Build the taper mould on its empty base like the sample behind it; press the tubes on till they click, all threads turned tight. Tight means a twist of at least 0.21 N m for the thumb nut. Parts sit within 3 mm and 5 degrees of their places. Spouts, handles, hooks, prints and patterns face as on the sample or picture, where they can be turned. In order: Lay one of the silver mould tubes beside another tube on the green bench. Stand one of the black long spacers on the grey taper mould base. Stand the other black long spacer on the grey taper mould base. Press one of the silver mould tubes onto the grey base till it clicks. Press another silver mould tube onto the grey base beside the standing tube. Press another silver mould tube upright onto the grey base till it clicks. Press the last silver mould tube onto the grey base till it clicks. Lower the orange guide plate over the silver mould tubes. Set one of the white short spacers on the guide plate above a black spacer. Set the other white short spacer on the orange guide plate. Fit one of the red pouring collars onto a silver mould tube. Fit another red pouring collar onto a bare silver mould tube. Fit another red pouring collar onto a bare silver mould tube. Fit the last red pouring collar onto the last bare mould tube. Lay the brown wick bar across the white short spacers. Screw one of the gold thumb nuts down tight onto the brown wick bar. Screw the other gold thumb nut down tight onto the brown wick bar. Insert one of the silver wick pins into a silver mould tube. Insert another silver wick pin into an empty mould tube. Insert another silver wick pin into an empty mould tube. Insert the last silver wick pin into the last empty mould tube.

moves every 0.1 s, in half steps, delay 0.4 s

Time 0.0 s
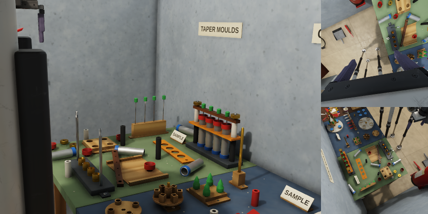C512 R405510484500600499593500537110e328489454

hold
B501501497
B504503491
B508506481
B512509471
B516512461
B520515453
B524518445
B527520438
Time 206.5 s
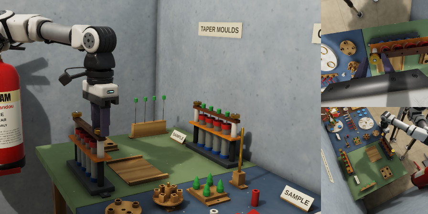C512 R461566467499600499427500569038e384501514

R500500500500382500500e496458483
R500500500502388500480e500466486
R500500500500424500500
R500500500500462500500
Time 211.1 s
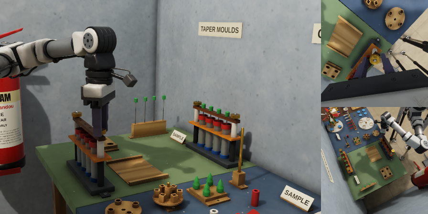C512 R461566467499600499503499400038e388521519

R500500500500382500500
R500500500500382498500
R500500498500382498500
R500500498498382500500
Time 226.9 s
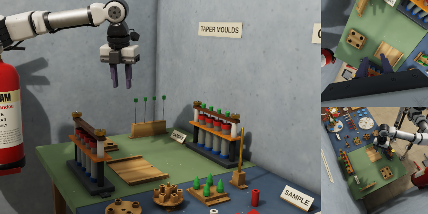C512 R470546531504598519597501476034e379505514

R516522617512470501500
R516528615512470501500
R516534603512472501500
R513538588510476501500
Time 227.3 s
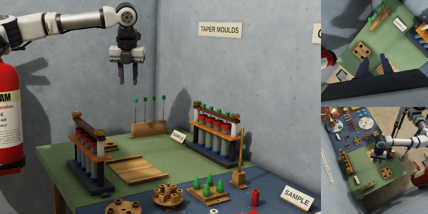C512 R473548555500596527600501497034e388505515

R510542564510480501500
R507542539508486501500
R504528517506492501500
R503512506
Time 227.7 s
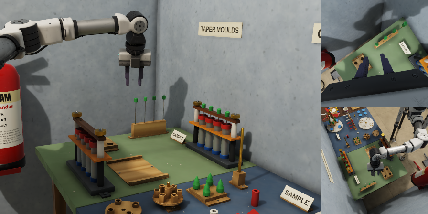C512 R475553578492594533598502517034e402509516

R502502500500500500500
hold
hold
R500524500
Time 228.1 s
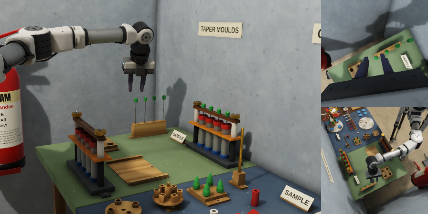C512 R476560585488592537596502526034e406512516

R500544500500502500500
R500550500
R500536500
R500522498
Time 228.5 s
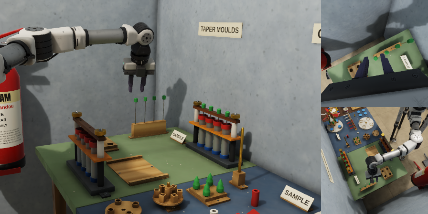C512 R476560585489592536597502526034e406513516

R500508500
R500500500
R500498500500502500466
hold
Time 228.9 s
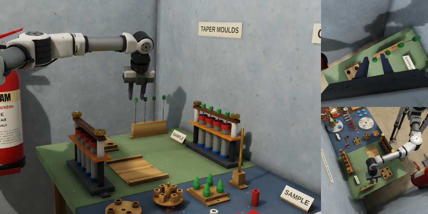C512 R476569585489593536597502525034e405516517

hold
hold
hold
hold
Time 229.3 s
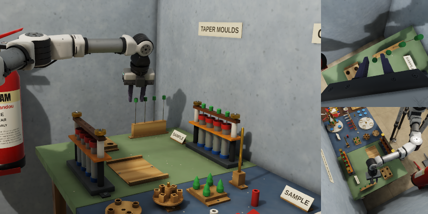C512 R476569585489593536597502525034e405516517

hold
hold
hold
hold
